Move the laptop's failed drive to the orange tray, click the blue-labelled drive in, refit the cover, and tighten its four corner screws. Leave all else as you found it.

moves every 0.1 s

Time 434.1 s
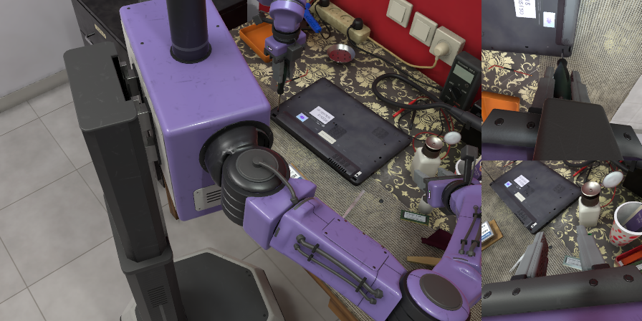C551 R598728430492557581599500510042e556664324 L523733514500600499426499433023e457653560

L500502502500464500500
hold
hold
hold
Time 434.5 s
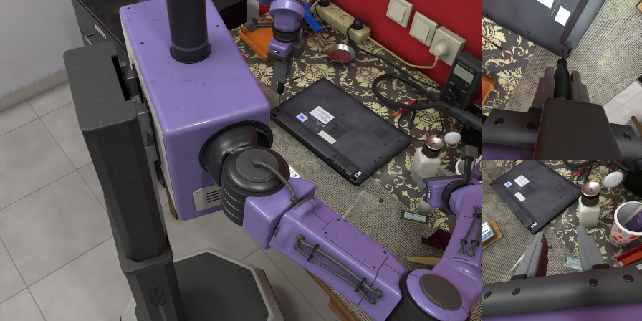C551 R598728430492557581599500510042e556664324 L523733515500600499449499414023e457654560

hold
L500500501
L500498500500504500500
L499497499500524500500
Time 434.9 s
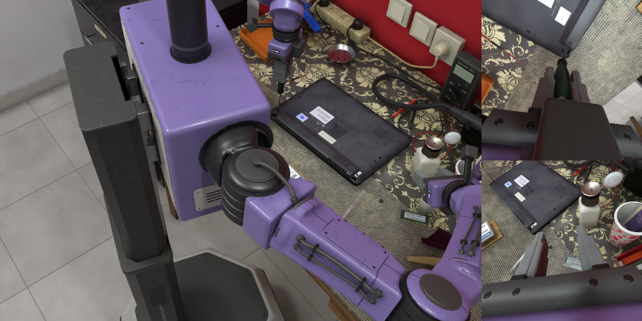C551 R598728430492557581599500510042e556664324 L523733515500600499449499414023e457654560

L499497498500549500500
L498498496500569500500
L498499496500579500500
L497499497500582500500
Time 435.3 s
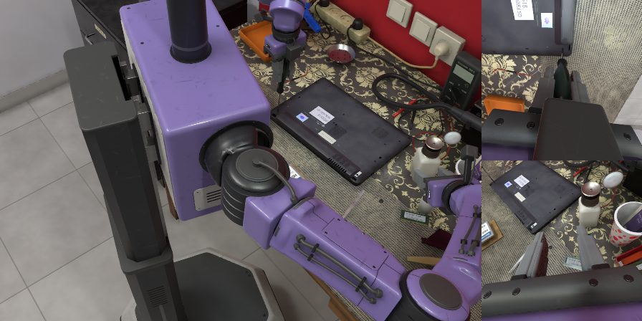C551 R598728430492557581599500510042e556664324 L523733514499600499410499457023e457653560

L496500498500583500500e499499500
L496500499500584500500
L495500499500584499500
L496499500500584499500
